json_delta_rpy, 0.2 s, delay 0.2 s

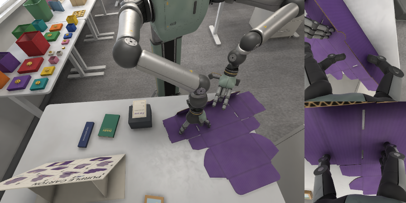R 563 -127 818, 9 1 -100, 2 100 1, 126, tips 0 -76 145, 23 76 146, 0 74 146, -23 74 147. L 488 65 864, 28 -30 -91, -63 66 -41, 49, tips 0 37 130, 23 -102 129, 0 -30 130, -23 -102 129. Base. Camera 844 -374 1566, -57 11 -81, 33 94 -11

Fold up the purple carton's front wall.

{"right": {"grip": 0.92}, "left": {"position": {"x": 6.7, "y": -0.3, "z": -5.9}, "grip": 0.36, "thumb": {"thumb_x": 0.0, "thumb_y": -1.4, "thumb_z": -0.5}}}
